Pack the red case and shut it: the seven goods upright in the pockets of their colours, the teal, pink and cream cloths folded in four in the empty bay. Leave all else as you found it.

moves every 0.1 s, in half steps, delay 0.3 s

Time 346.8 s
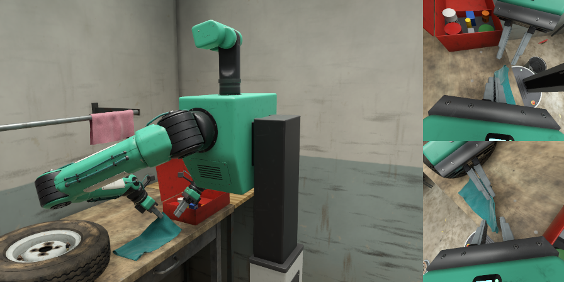C510 R455646592440574470472516595030e547579676 L442645588552577538559500419002e384578482

R485520490e487526487
R488514493
R492510494
R497504495
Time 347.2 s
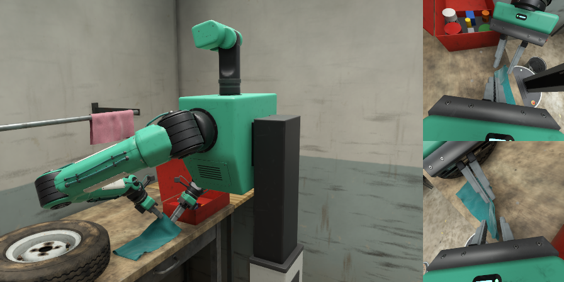C510 R451650590439573469472517595030e543584673 L442645588552577538559500419002e384578482

hold
hold
hold
hold
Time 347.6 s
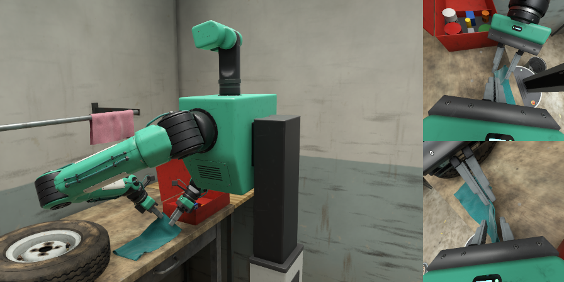C510 R449653588439573469472517595030e542588672 L442645588552577538559500419002e384578482

hold
hold
R503500500
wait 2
R501498498
hold
R501498498500500500493
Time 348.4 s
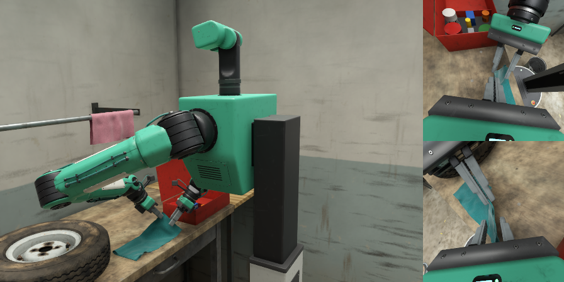C510 R449653589439573469472517595030e542588672 L442645588552577538559500419002e384578482

hold
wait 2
R500498497500500500492
hold
hold
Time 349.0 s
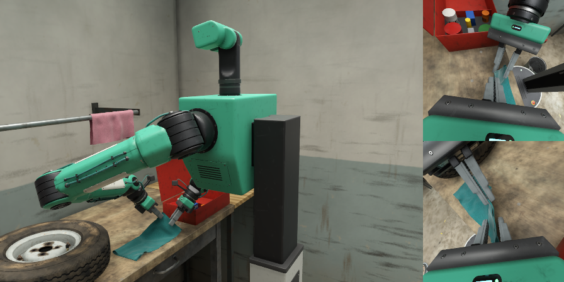C510 R449653589439573469472517595023e543588672 L442645588552577538559500419002e384578482

R501500498502500501494
hold
hold
R501498498
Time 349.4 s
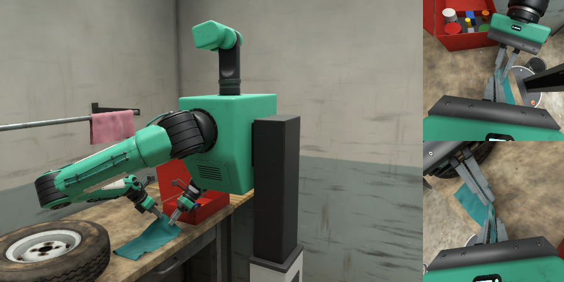C510 R449653589439573469472517595008e542588672 L442645588552577538559500419002e384578482

R501498498500500500497
hold
R501498498500500500497
hold
hold
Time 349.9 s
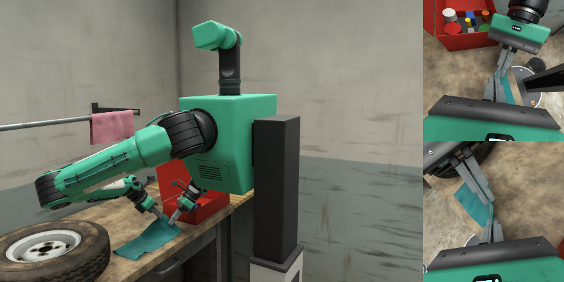C510 R449653589439573469472516595003e543588672 L442645588552577538559500419002e384578482

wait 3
L501500498500500500510
hold
hold
L501498498500500500497
hold
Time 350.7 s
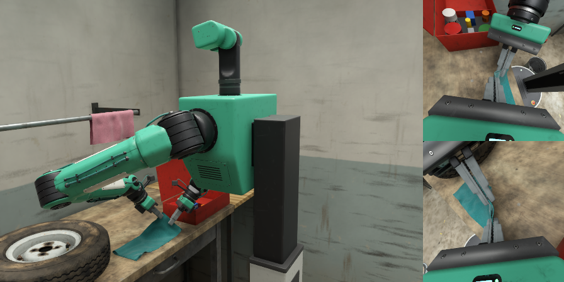C510 R449653589439573469472516595002e543588672 L442645588552577538559500419005e384578482

hold
L501498498500500500503
hold
L501498498500500500513
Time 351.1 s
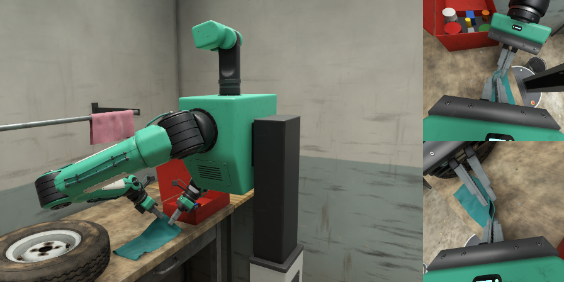C510 R449653589439573469472516595002e543588672 L442645588552577537559500419009e384578483

hold
hold
hold
hold
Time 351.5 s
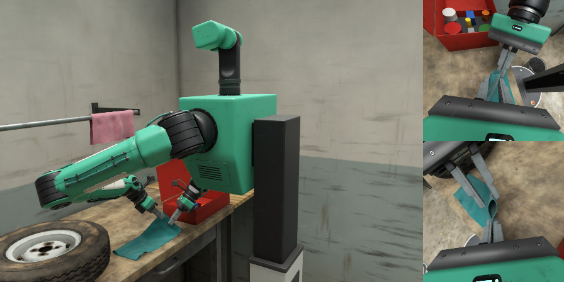C510 R449653589439573469472516595002e543588672 L442645588552577537559500419022e384578483

hold
L498492493
L492482488e493482492
L481470482e489474481
L472458477
L464450465497496503503
L454442452494490508500
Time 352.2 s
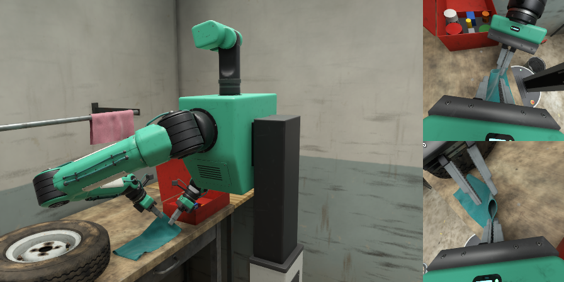C510 R449653589439573469472516595002e543588672 L440642587552577537559500419025e383576482

L461454456494490508500
L483476476
hold
L502500501
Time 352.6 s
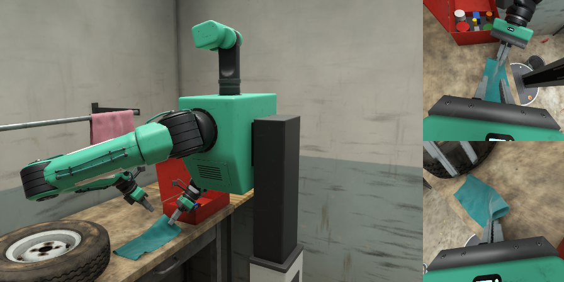C510 R449653589439573469472516595002e543588672 L432633580548579538562500421028e380568472

hold
hold
hold
hold
